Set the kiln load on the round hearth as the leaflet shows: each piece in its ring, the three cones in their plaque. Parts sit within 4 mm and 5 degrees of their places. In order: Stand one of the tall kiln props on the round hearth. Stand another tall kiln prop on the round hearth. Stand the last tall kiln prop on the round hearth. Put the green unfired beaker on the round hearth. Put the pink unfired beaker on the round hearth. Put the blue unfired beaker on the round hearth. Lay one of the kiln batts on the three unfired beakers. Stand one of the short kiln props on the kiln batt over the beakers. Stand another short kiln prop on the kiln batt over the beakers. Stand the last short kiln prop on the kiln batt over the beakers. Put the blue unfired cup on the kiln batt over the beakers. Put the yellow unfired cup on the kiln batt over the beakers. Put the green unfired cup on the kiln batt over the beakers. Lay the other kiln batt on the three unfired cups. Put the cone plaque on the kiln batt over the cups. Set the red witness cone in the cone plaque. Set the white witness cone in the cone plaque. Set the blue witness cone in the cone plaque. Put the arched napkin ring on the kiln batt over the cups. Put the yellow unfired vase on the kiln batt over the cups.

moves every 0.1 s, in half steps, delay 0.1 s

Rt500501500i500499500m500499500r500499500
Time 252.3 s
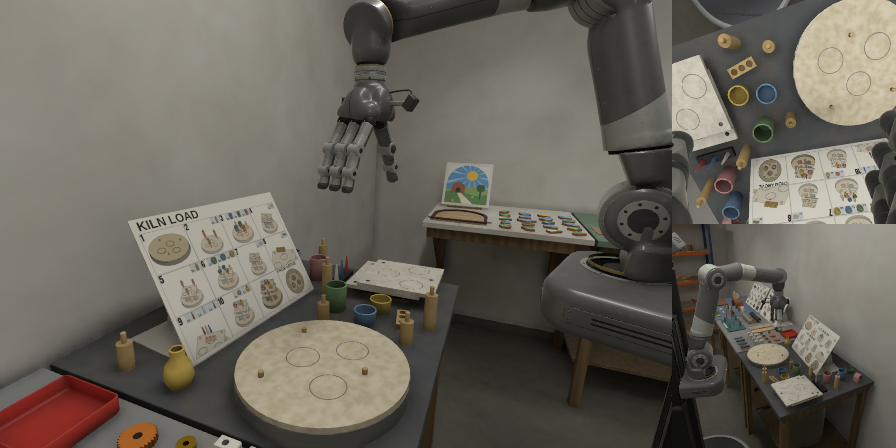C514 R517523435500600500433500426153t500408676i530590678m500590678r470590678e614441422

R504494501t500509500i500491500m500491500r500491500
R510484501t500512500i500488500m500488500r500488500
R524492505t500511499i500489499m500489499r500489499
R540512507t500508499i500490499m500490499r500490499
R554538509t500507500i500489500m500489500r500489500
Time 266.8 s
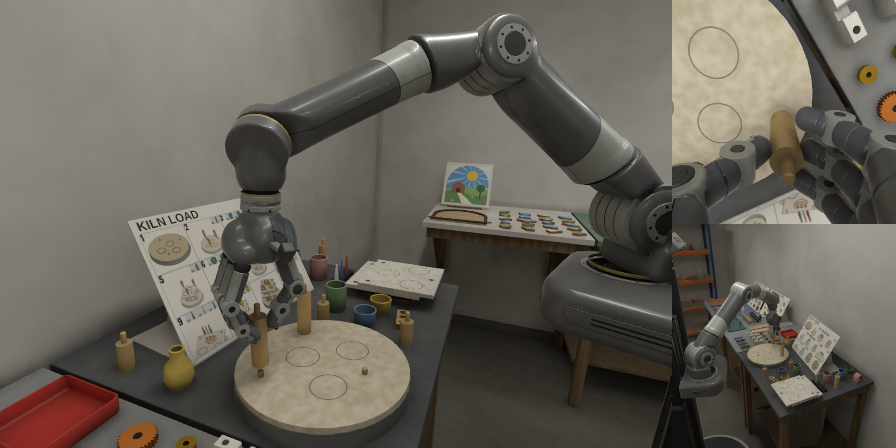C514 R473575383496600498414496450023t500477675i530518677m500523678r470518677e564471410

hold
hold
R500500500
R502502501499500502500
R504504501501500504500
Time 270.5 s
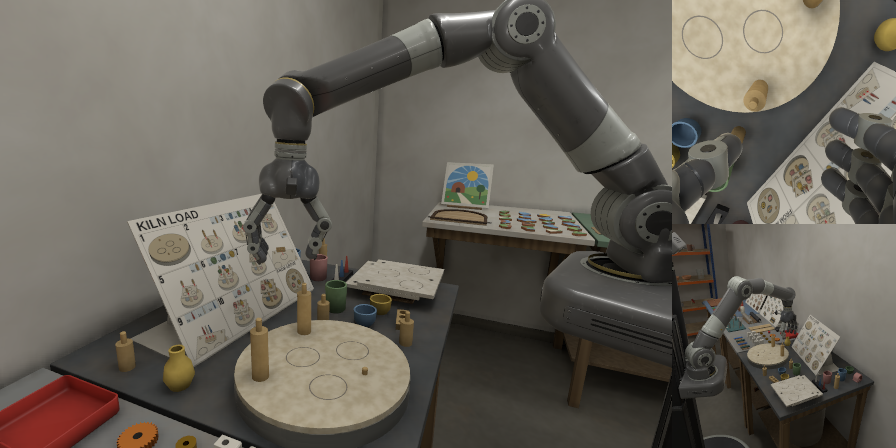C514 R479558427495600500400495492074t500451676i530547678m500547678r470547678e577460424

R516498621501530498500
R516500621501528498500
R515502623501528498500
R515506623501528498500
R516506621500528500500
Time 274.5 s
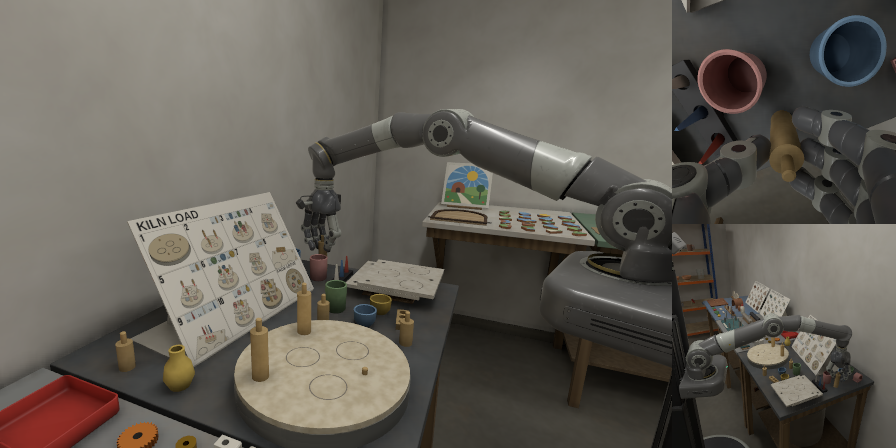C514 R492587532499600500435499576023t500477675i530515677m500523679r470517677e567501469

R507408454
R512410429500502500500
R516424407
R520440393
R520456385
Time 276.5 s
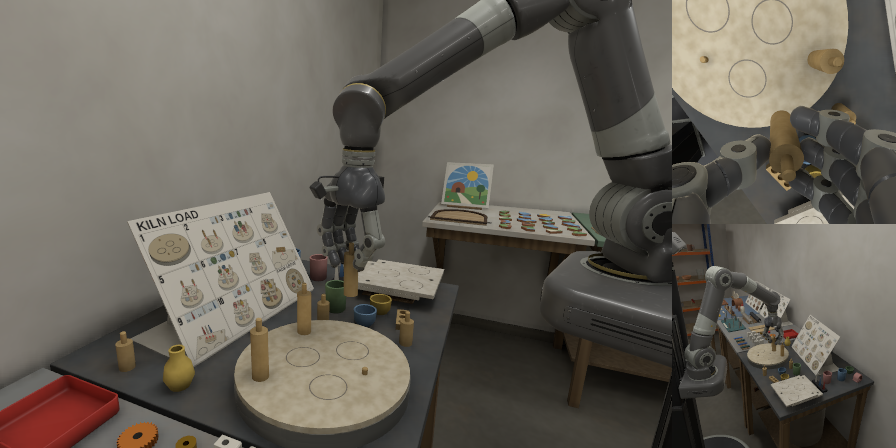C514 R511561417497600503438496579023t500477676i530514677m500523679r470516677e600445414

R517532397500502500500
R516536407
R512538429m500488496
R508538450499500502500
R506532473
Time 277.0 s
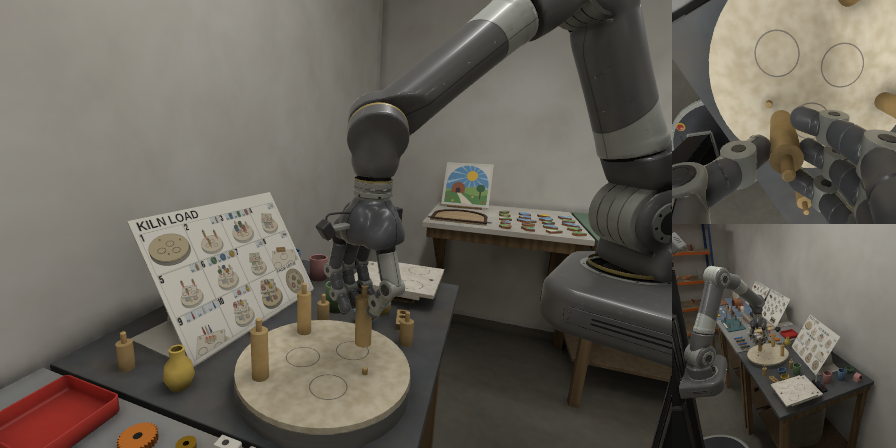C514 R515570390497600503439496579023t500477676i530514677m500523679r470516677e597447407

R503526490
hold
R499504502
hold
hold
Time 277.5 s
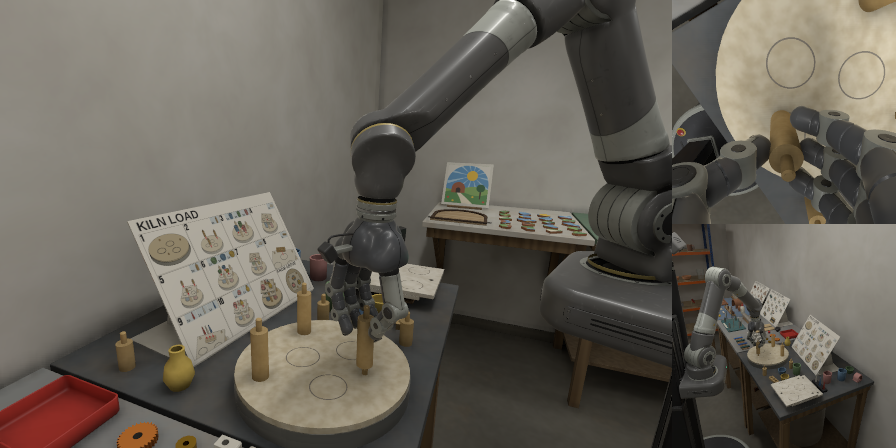C514 R516576386497600503439495579023t500477676i530514677m500523679r470516677e595448405

hold
R502502499502500501500
R502504499
R502508499
R502510501
R502510501
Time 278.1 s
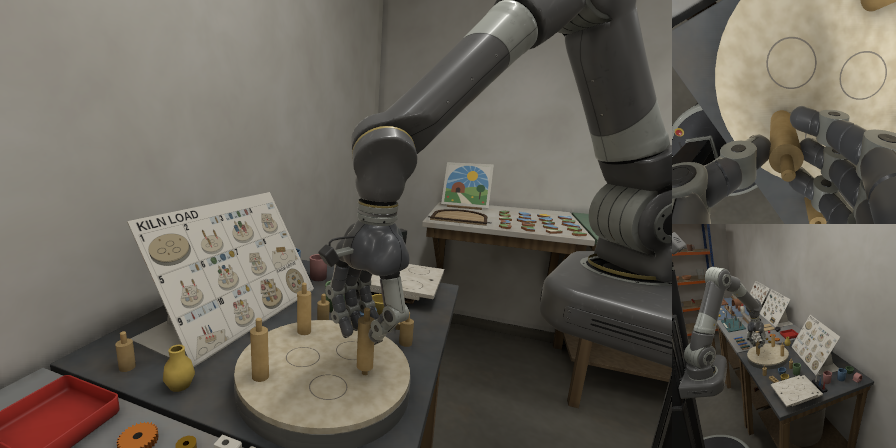C514 R516578386497600504439495579023t500477676i530514677m500523679r470516677e594449405

R500510500
R499510502
R499508502
R500504500
hold
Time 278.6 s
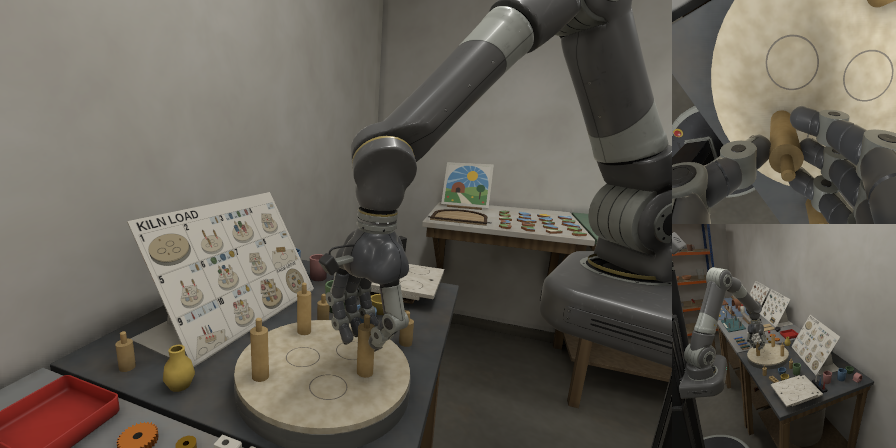C514 R516580386497600504439495579023t500477676i530514677m500523679r470516677e593449404

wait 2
R500500500t500503499m500494498
R500500500500498500500t500499500m500499500
R502500501500500500500t500498500i500502500m500502500r500502500
R501500502500502500500t500497500i500503500m500503500r500503500
R500498500t500496500i500505500m500504500r500505500
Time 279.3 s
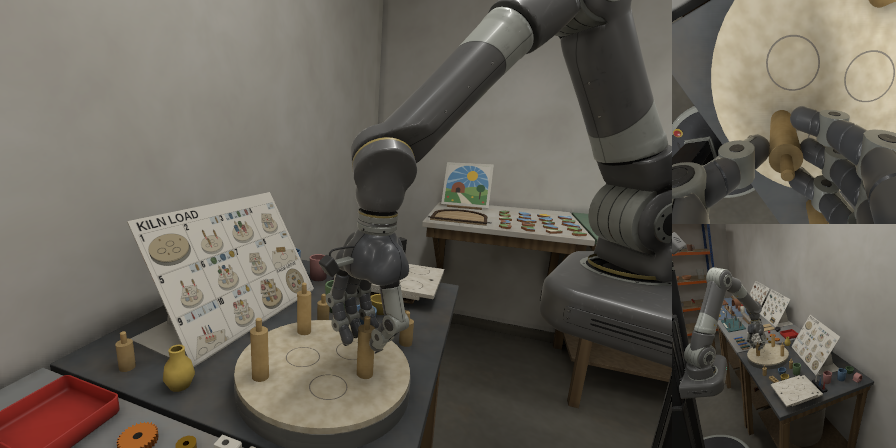C514 R516581386497600504439495579026t500475676i530514677m500524680r470516677e592449404

R500496500t500492500i500512501m500507500r500510501
R500484500t500485500i500519501m500513499r500518501
R500468500t500478500i500520501m500518499r500524501
R502450501t500474500i500523501m500521499r500527501
R501438502t500475499i500525500m500524499r500526500
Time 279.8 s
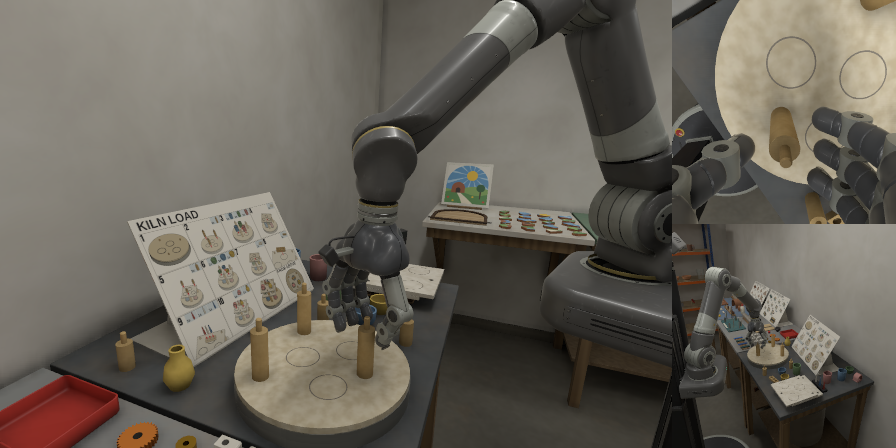C514 R516576386496600504439495579059t500458676i530535678m500540679r470538678e594448405

R498440514500496500500t500483500i500522500m500517499
R494452529501492498500
R490470559499484498500t500496500r500504500
R485484589499480498500
R482496607499478498500
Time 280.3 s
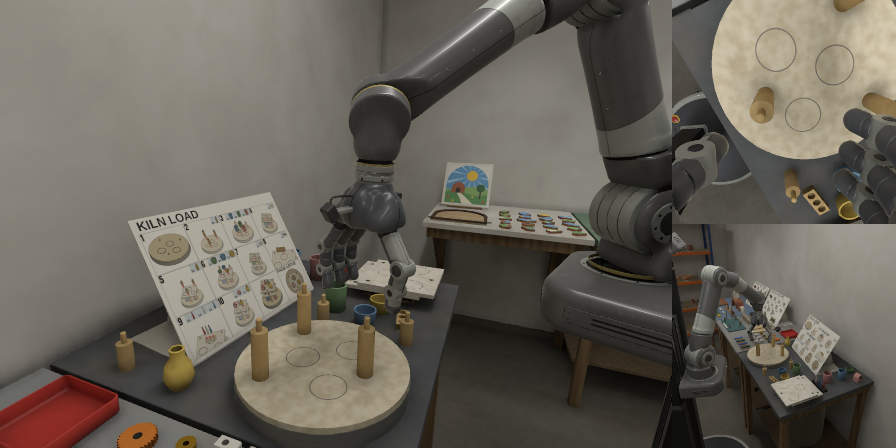C514 R514563396497600503432495574098t500438676i530559678m500560678r470559678e601445408

R480506615499478498500
R480516615501478498500
R482520615501480498500
R483524614500480500500
R483530614500480500500
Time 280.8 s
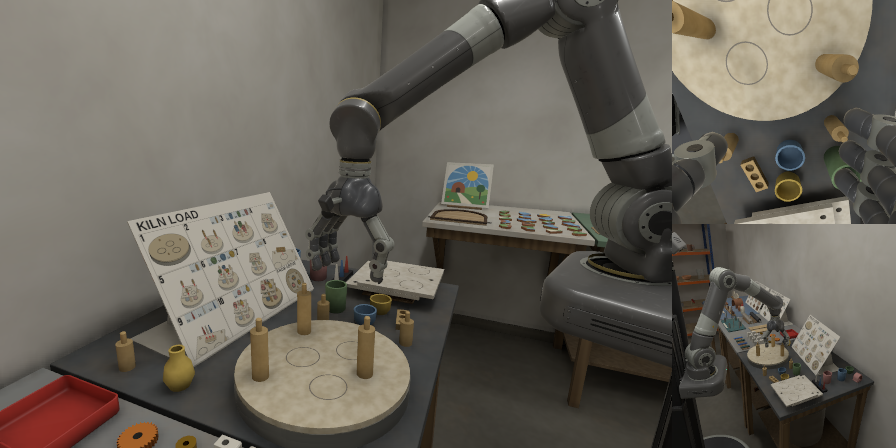C514 R509566427498600502419498558099t500438676i530560678m500560678r470560678e597447418

R481534611501480498500
R483538605501480498500
R484542595500480500500
R487544582500482500500
R491542562500486500500
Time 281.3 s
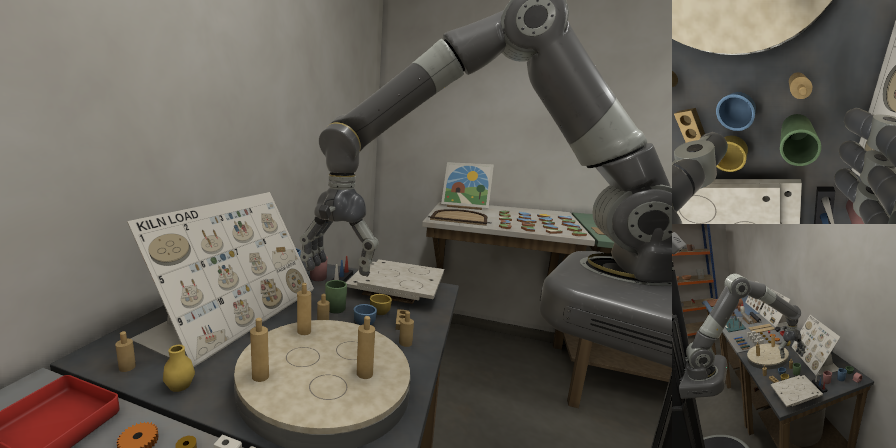C514 R504577456500600500409500541099t500438676i530560678m500560678r470560678e586455430

R493538542500488500500
R495532524
R499524512502498501500
R501512504
hold
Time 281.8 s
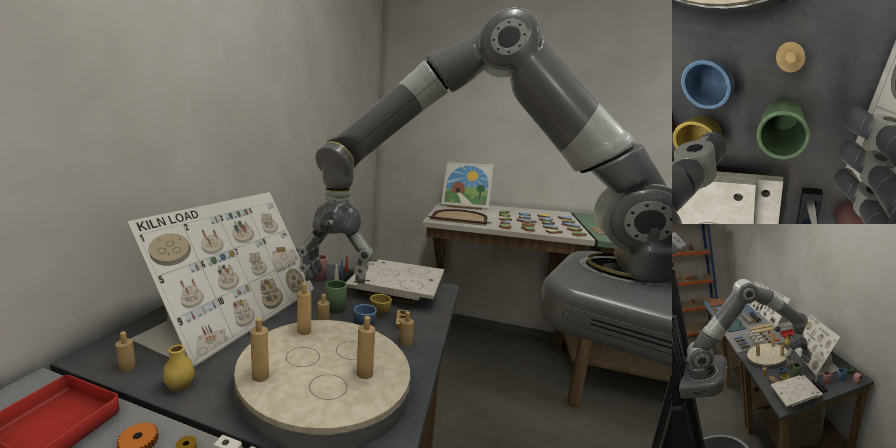C514 R503586464500600500406500534099t500438676i530560678m500560678r470560678e580461437

hold
R500500500
R500502500t500506500i500496500m500495500r500496500
R501512498t500514500i500488500m500487500r500488500
R501522498
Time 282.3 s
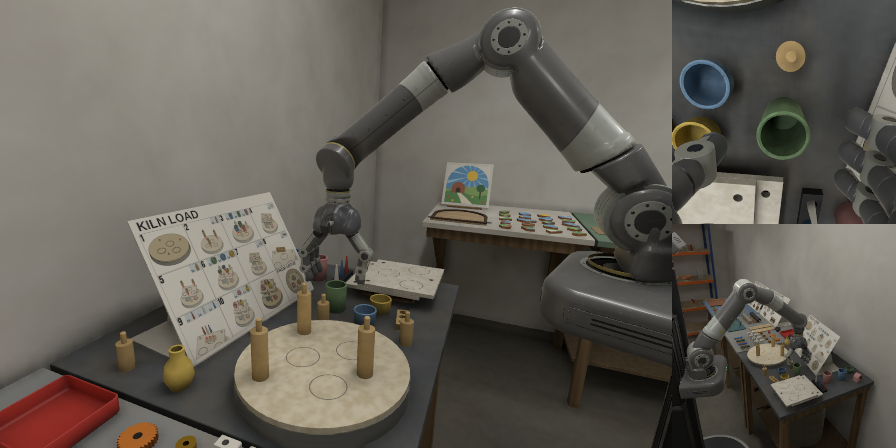C514 R503586465500600500406500534095t500440676i530558678m500558678r470558678e580461437

R501530498t500509500i500488500m500488500r500488500
R501534498t500507500i500488500m500488500r500488500
R500530500t500511500i500488500m500488500r500488500
R500520500t500511500i500488500m500488500r500488500
R500510500t500512500i500489500m500490500r500489500
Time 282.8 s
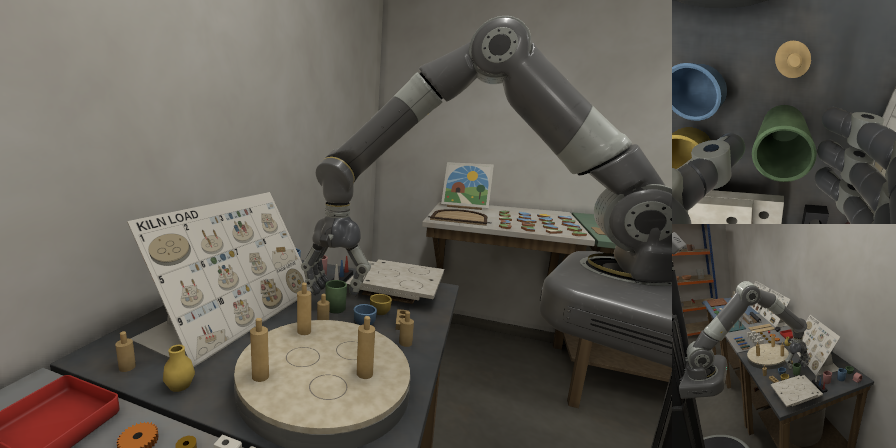C514 R503594464500600500406500534060t500456676i530539678m500539678r470539678e577464439

Rt500506500i500494500m500495500r500495500
Rt500501500i500499500m500500501r500499500
Rt500503499i500500499m500498499r500500499
Rt500506498i500499499m500496499r500498499
Rt500508498i500497499m500495498r500497499
hold
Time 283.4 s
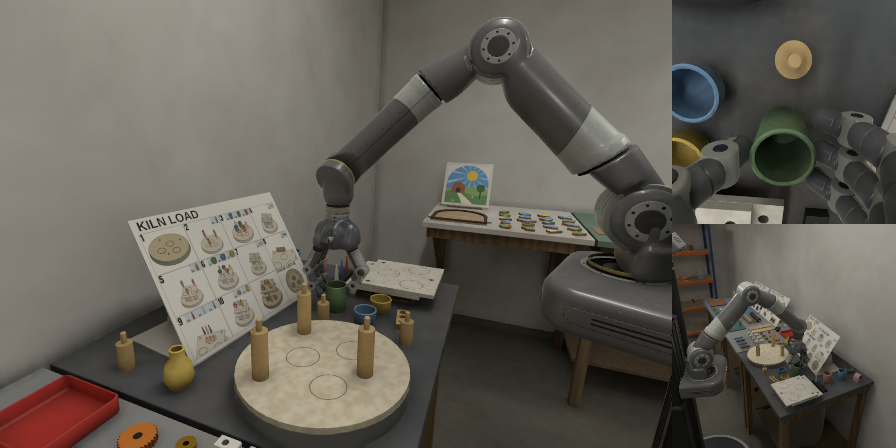C514 R503595464500600500406500534050t500462676i530532678m500535678r470532678e577464439

Rt500507499i500497500m500492499r500497500
R500496500
R502484501i500498500m500491499
R503468497t500507499i500498500m500490498r500498500
R512450480
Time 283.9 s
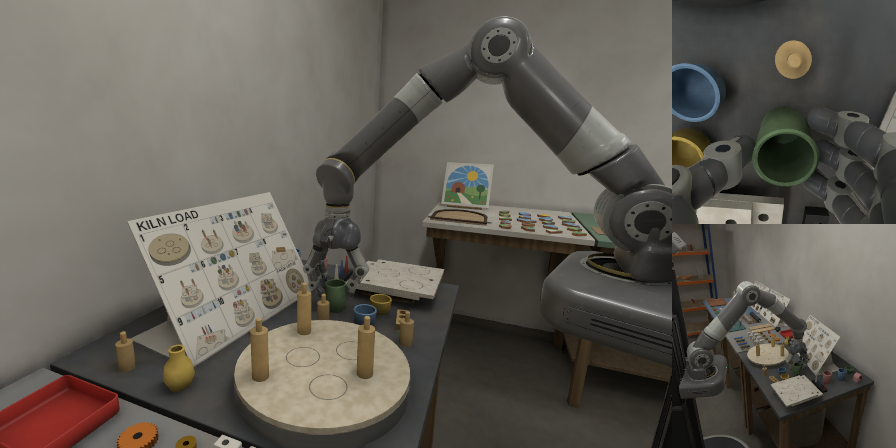C514 R503594464500600500406500534049t500464675i530528677m500536679r470529677e577464439

R521436462m500489498
R530430436500502500500
R533432418499502502500
R529436404
R518442397500502500500
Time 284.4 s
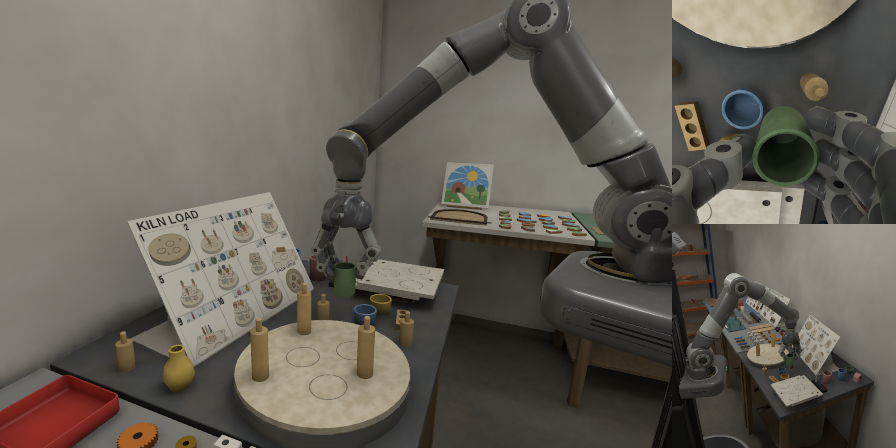C514 R509577451498600500406498535048t500464676i530527677m500536679r470527677e590453430

R502450390
R488458389500502500500
R468468391
R453480393500502500500
R439500400500502500500
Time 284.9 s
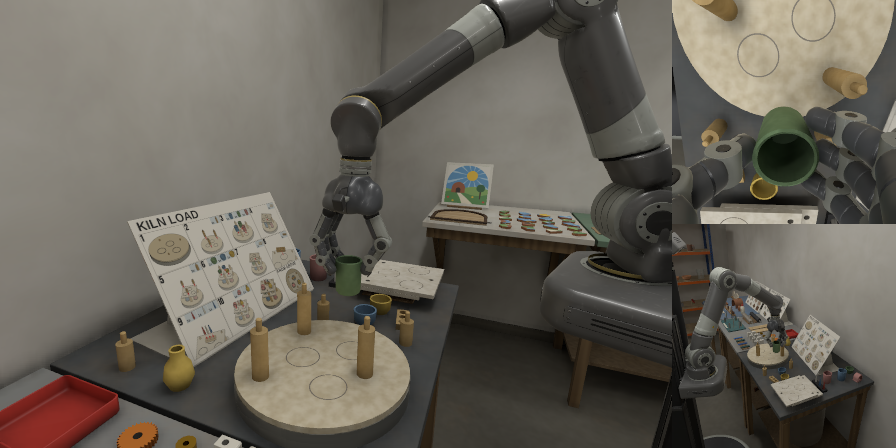C514 R508564421497600501407497536048t500464676i530527677m500536679r470527677e597447418

R430520410499502502500
R435540430
R448556450499500502500
R466560472
R483556487
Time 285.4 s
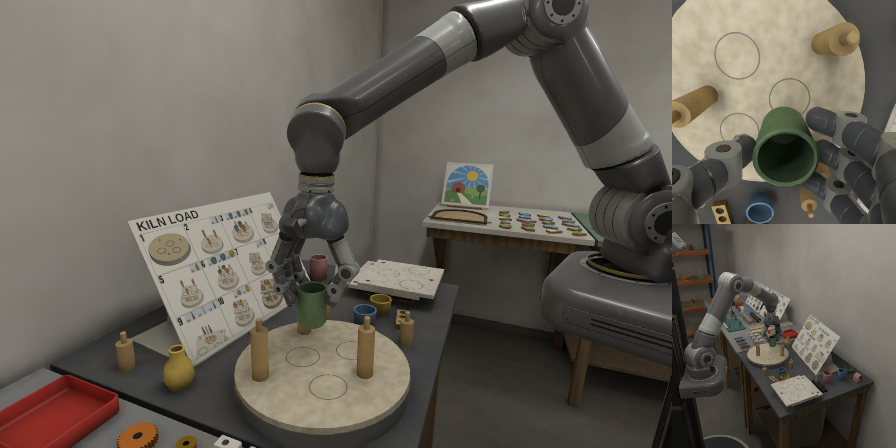C514 R492571399497600502408497538048t500464676i530527677m500536679r470527677e580457412

R495544496
R502530501
R501514502
hold
hold
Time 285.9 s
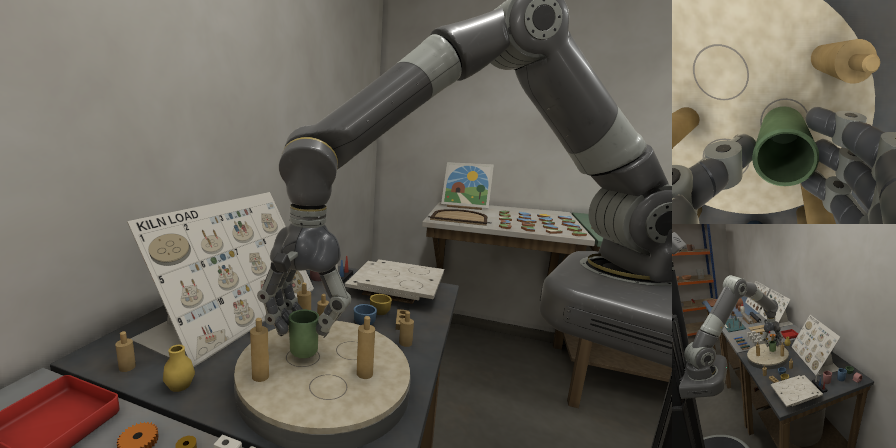C514 R489582397497600502407496538048t500464676i530527677m500536679r470527677e575461411

hold
R500504500
R500508500
R499510502
R499510502
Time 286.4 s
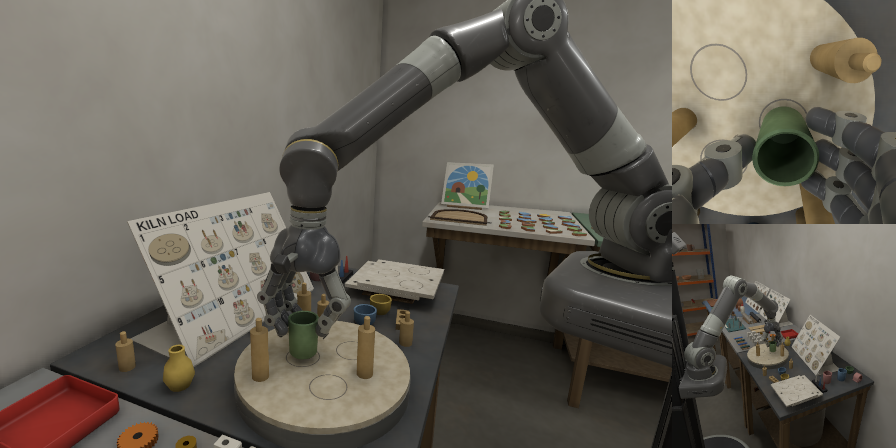C514 R489583397496600501407496538048t500464676i530527677m500536679r470527677e574461411

R499510502
R498506499
R500502500
hold
hold
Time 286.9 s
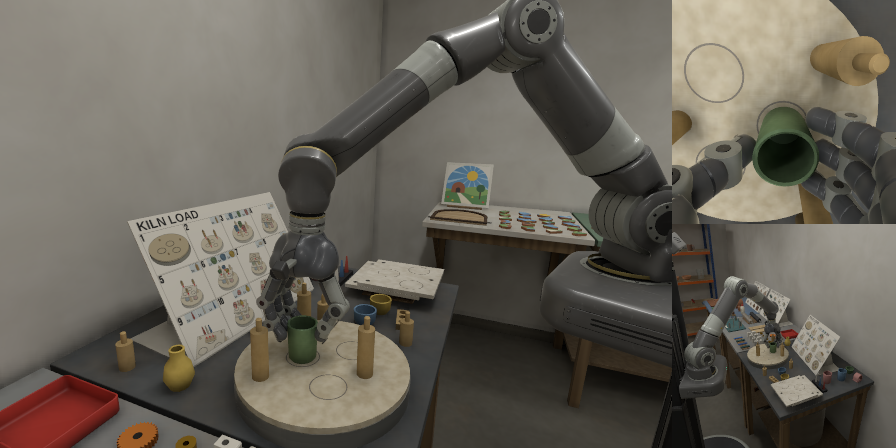C514 R489585397496600501407496538048t500464676i530527677m500536679r470527677e573462411

hold
R500500500t500503500m500494499
Rt500499500m500499500
Rt500498500i500502500m500502500r500502500
R500500500500502500500t500497500i500503500m500503500r500503500
Rt500496500i500505500m500504500r500505500
R500496500t500493500i500512501m500507500r500512501
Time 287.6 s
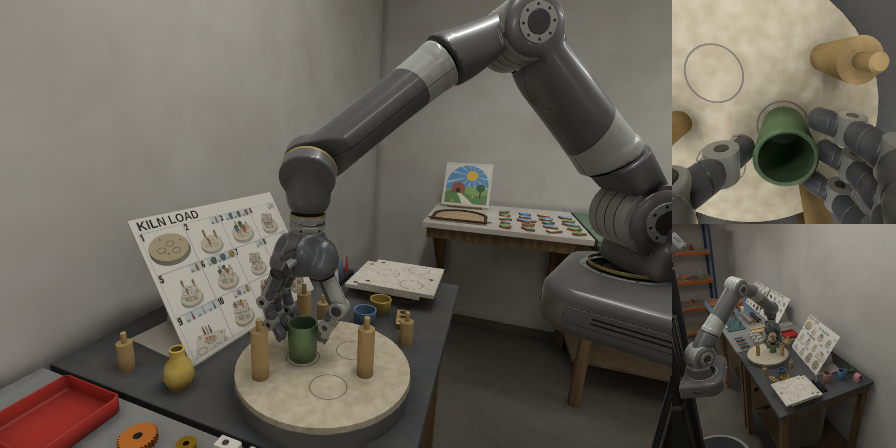C514 R489585397496600501408496538053t500462676i530529677m500538679r470529677e573462411

R500482500t500485500i500520501m500514500r500519501
R499466502t500478500i500525500m500520499r500525500
R502448509500502500500i500522500r500521500
R501436519501506498500
R501438542501516498500
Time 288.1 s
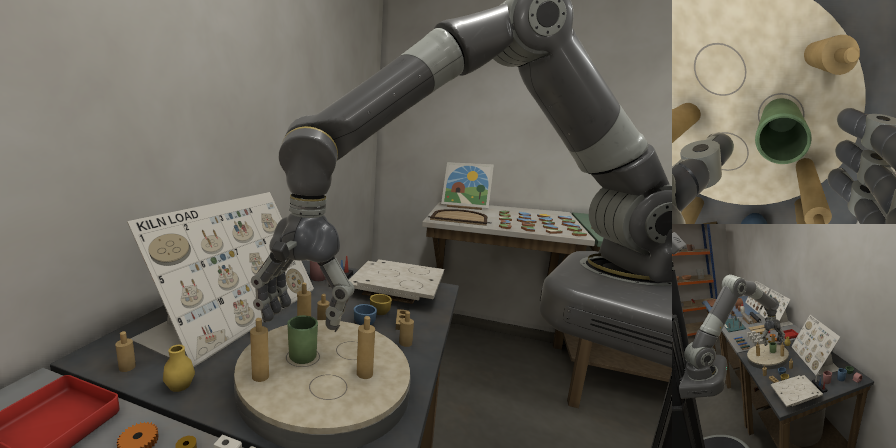C514 R489576399496600502408496540094t500441676i530556678m500558678r470556678e576460411

R500450566501526498500m500501500
R499462591499532498500
R501470608498536499500r500501500
R502478617498536499500
R501484621501536498500
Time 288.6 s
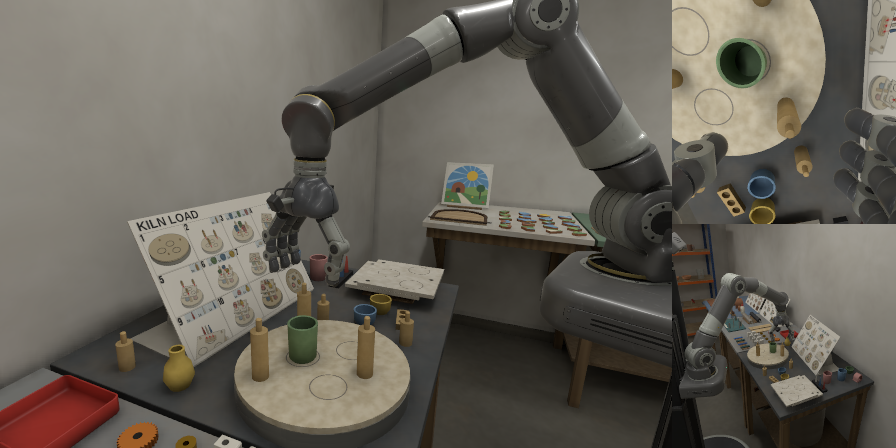C514 R489564422497600502423497563099t500438676i530560678m500560678r470559678e581456417

R501494623501534498500
R500500625501534498500
R502502625500534500500
R501506623500534500500
R501510623500534500500
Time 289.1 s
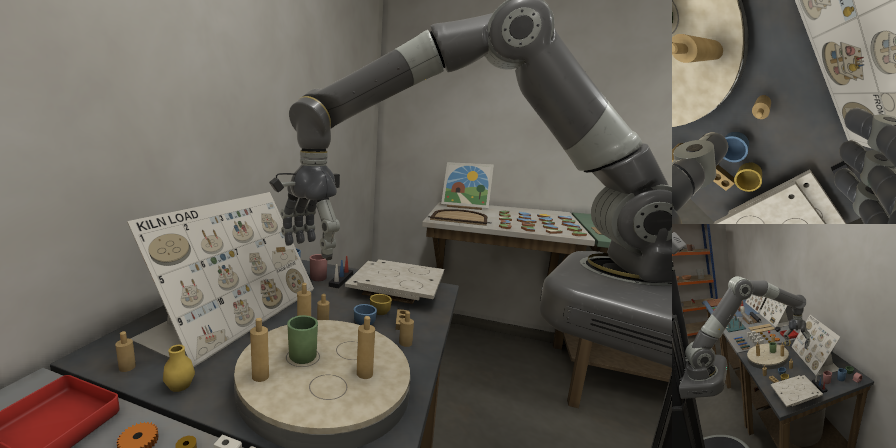C514 R489563456499600502448498585099t500438676i530560678m500560678r470560678e579459427

R501516623500534500500
R501520623500534500500
R501524621500534500500
R502532619499534502500
R501538615499534502500
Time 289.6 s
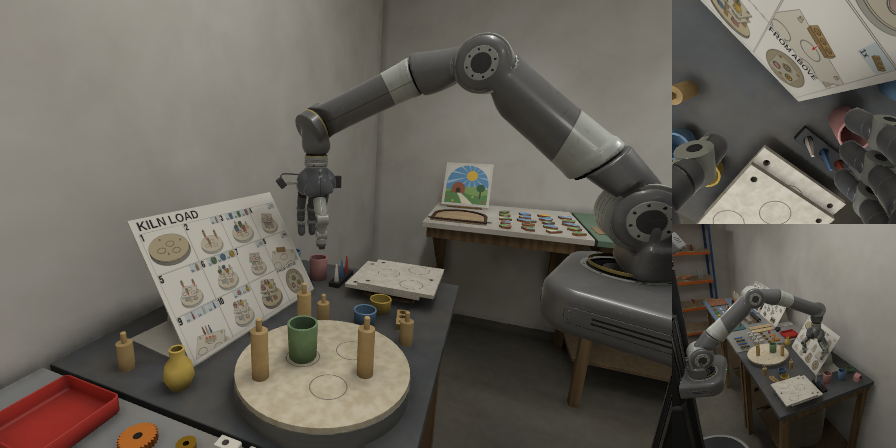C514 R489569490501600501479500598099t500438676i530560678m500560678r470560678e572470441

R501542600500532500500
R502546584502530501500
R500546558501524502500
R499544539501516502500
R500538523502508501500
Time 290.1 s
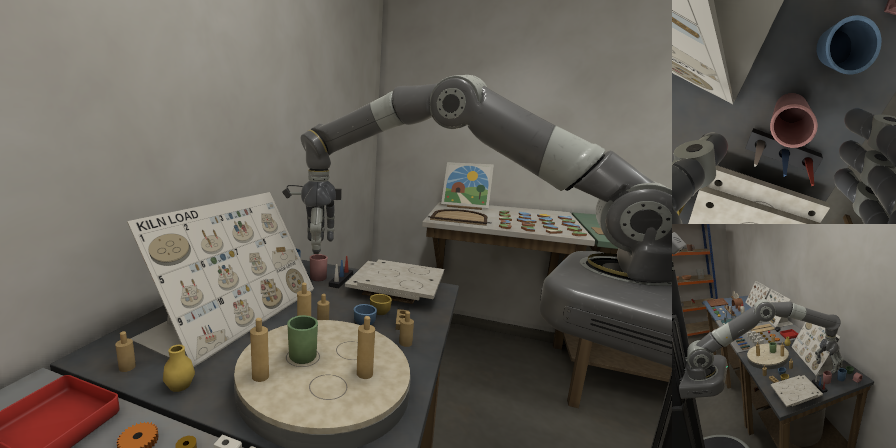C514 R490581512501600499506500600099t500438676i530560678m500560678r470560678e566485454

R499528510502504501500
R500514500
hold
hold
hold
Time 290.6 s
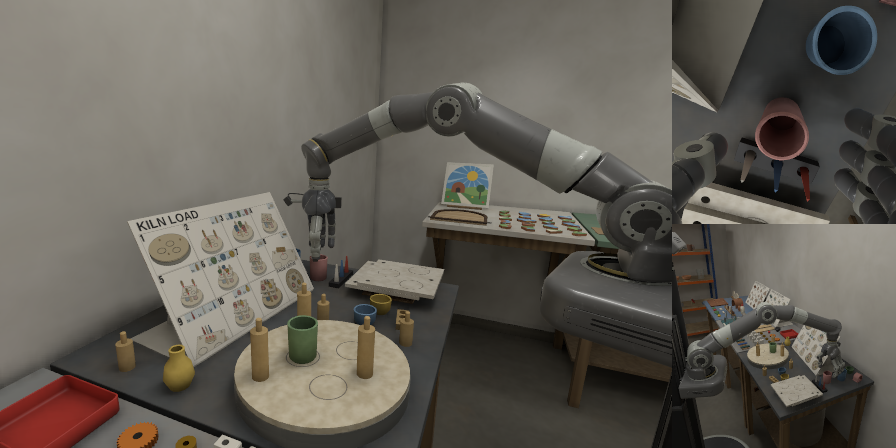C514 R490586515501600500509500600099t500438676i530560678m500560678r470560678e564489456

R500510500t500504500i500496500m500496500r500496500
R500522500t500512500i500488500m500488500r500488500
R499532498m500488500
R499534498499498502500i500488500m500488500r500488500
R501528498t500505500i500488500m500488500r500488500
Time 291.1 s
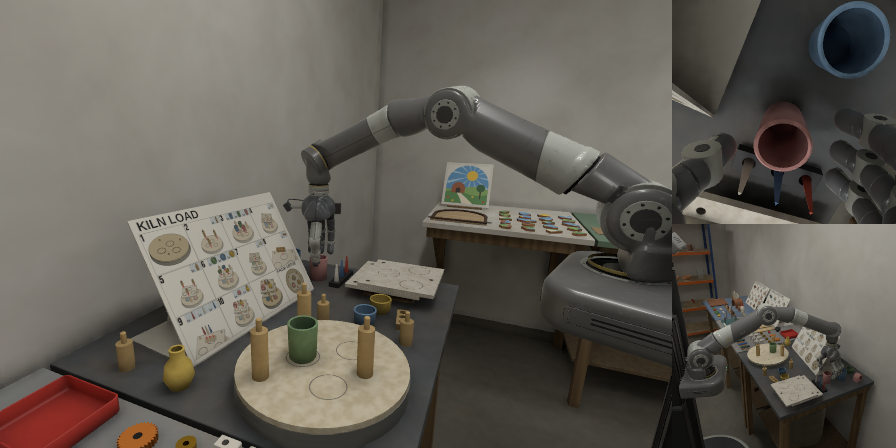C514 R489591514500600500509500600079t500447676i530550678m500550678r470550678e563491456

R502518501t500510500i500488500m500488500r500488500
R500510500t500511500i500488500m500488500r500488500
Rt500512500i500489500m500489500r500489500
Rt500512500i500494500m500495500r500495500
Rt500501500i500499500m500499500r500499500
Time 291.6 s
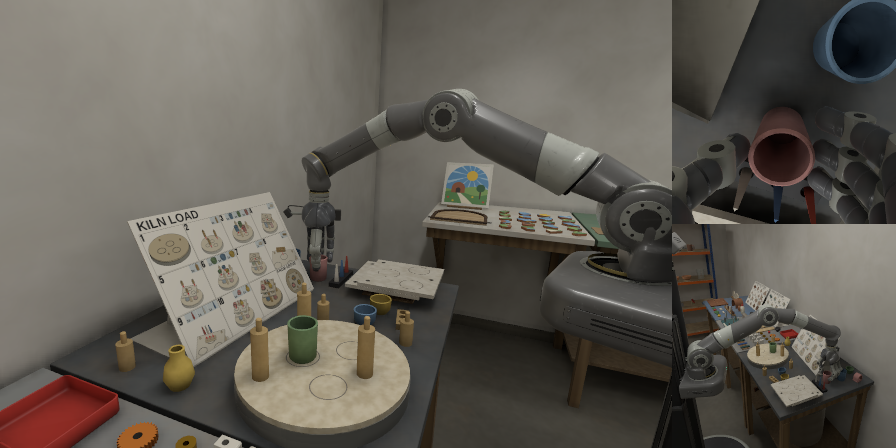C514 R489595514500600500508500600051t500459676i530533678m500534678r470533678e563492457

Rt500502499i500500499m500498499r500500499
Rt500504498i500498499m500495498r500498499
Rt500507498i500497499m500494499r500496499
Rm500495499
R500496500t500507499i500497500m500493499r500497500
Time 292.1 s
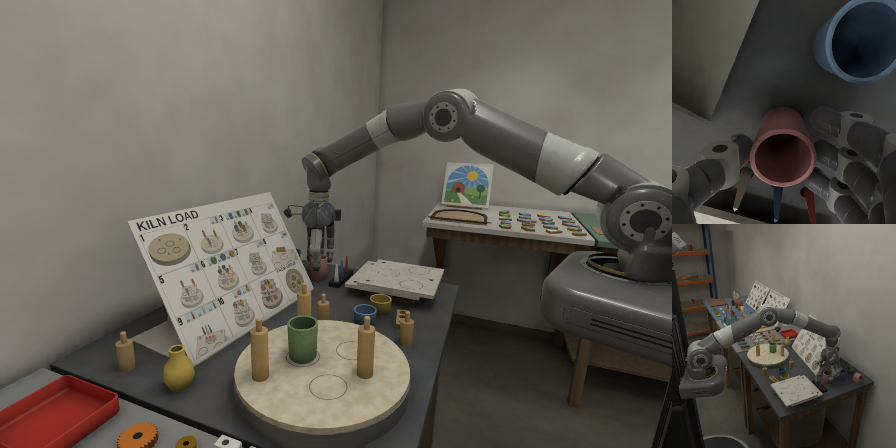C514 R489595514500600500508500600050t500462675i530531677m500535678r470530677e563492457

R500482500i500497500m500492499
R501464496r500498500
R506442477500504500500t500506499i500498500m500490498r500498500
R511430453500506500500t500506499i500498500
R515428425501510498500
